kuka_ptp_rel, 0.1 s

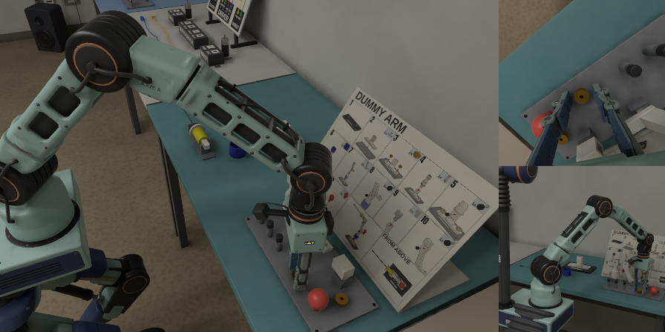R joints 35 39 1 87 -1 54 -13, 493 -310 32, 0 0 -100, 34 94 0, 40. Torso joints 216. Base. Camera 203 -707 716, 32 70 -64, 91 -41 0

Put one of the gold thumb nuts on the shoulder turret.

GRIP(15.3)
